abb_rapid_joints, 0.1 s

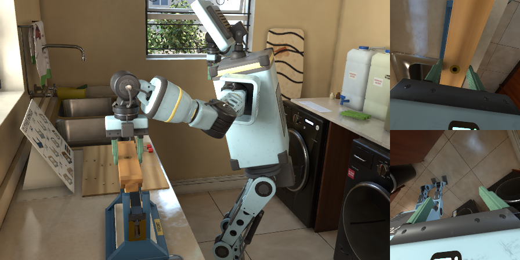R joints 134 86 -79 134 -59 116 -125, 248 -376 294, 0 0 -100, 0 -100 0, 110. L joints 106 95 -62 63 74 -115 -98, 241 776 254, -2 2 -100, -89 -46 0, 54. Torso joints 483. Base. Camera -174 1678 666, 23 -92 -31, -97 -25 3
T_ROB_R: MoveAbsJ [133.8,86.3,-78.6,133.9,-58.8,116.1,-124.7], vmax, fine, tool0;
T_ROB_R: g_MoveTo 110.0;
T_ROB_L: MoveAbsJ [106.1,94.7,-62.0,62.8,74.3,-115.2,-98.0], vmax, fine, tool0;
T_ROB_L: g_MoveTo 53.9;
Set_torso [482.9];
Set_base [0.0,0.0,0.0];

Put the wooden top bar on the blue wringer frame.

T_ROB_L: MoveAbsJ [105.5,98.0,-63.4,70.0,78.4,-114.6,-93.5], vmax, fine, tool0;
T_ROB_L: g_MoveTo 43.9;
Set_base [-0.1,0.2,0.0];
